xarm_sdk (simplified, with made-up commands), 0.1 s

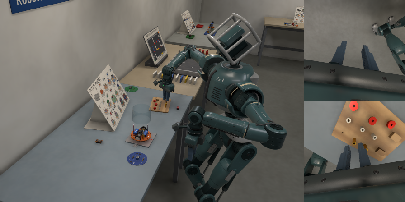R 301 -333 925, -1 0 -100, 42 -91 0, 19. L 358 379 1022, -1 0 -100, -60 -80 1, 37. Base. Camera 744 1304 1819, -18 -86 -48, -98 19 4
right.set_servo_cartesian([301.3, -332.6, 925.3, -180.0, 0.4, 24.9])
right.set_gripper_position(149)
left.set_servo_cartesian([357.5, 379.3, 1022.0, 179.6, 0.2, -37.1])
left.set_gripper_position(287)
base.move(0.0, 0.0, 0.0)

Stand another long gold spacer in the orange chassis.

right.set_servo_cartesian([299.5, -332.7, 901.8, -180.0, 0.4, 24.9])
left.set_servo_cartesian([357.8, 379.2, 1022.2, 179.6, 0.2, -37.1])
base.move(0.1, -0.3, 0.0)
